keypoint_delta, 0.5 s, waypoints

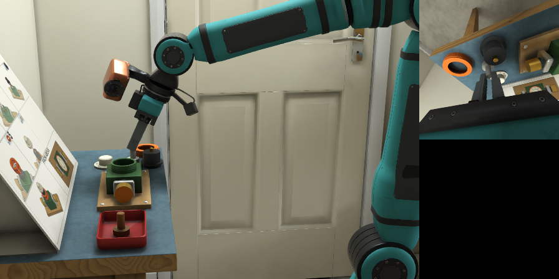R -171 419 1318, -43 90 0, -1 0 -100, 11. Camera 1344, 0 30 95, 100 0 0

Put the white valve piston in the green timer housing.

R500448464499499481502499503
